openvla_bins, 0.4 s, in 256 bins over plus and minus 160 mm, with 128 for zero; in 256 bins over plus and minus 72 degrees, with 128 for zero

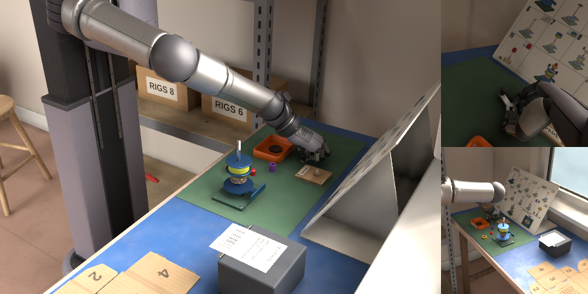R 237 27 1229, 20 64 74, 86 25 -45, 7, tips 15 25 90, 15 52 91, 5 37 60, -8 34 54. Base. Camera 652, -1 -86 -51

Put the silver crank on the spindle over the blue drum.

110 108 101 128 123 125 0 128 129 128 128 127 128 128 128 125 128 128 127 128 128 128
